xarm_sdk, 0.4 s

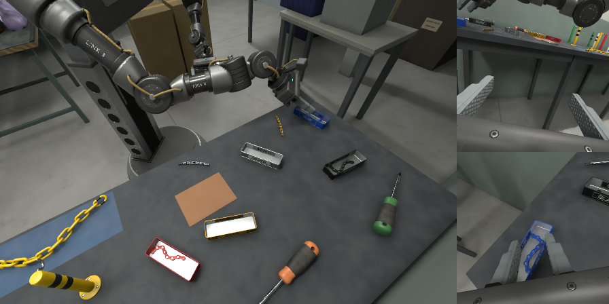R 775 -149 69, 79 2 -61, 2 -100 -1, 36. L 340 93 -16, 38 -92 -7, -92 -38 0, 110. Camera 668 -718 507, -19 59 -78, 97 23 -6
right.set_servo_cartesian([775.0, -148.7, 68.6, -179.4, -52.6, 0.4])
right.set_gripper_position(279)
left.set_servo_cartesian([339.5, 93.3, -15.9, 178.7, -86.0, -66.2])
left.set_gripper_position(850)

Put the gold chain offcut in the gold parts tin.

right.set_servo_cartesian([738.5, -147.3, 74.9, -179.4, -51.2, -18.0])
left.set_servo_cartesian([339.8, 93.5, -16.0, 178.5, -86.0, -66.0])
